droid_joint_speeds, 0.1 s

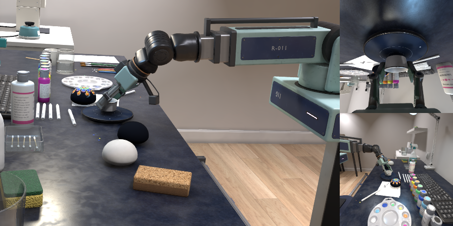R joints 0 85 20 20 -27 -54 -135, 666 -89 45, 52 -37 -77, 59 81 0, 52. Torso joints 523. Camera 822 1215 419, -24 -93 -29, -97 22 10

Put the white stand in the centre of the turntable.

[0.00, -0.04, 0.000, 0.000, -0.01, 0.04, 0.02, 0.49, 0.000]
